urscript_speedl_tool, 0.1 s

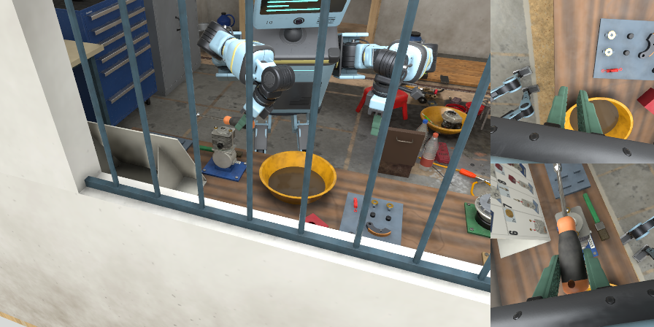R -14 632 1058, -48 83 27, 46 -3 89, 33. L 390 634 1018, 0 100 -1, -51 -1 -86, 16. Base. Camera 846, -1 60 80, 100 1 0

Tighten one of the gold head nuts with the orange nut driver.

speedl(in_tool([0.135, 0.008, -0.090, 0.05, -1.12, -0.03]), a=5) # right
rq_move(254) # right
speedl(in_tool([0.000, 0.000, 0.000, 0.00, 0.00, 0.00]), a=5) # left
rq_move(219) # left
set_base([0.000, 0.000, 0.00])
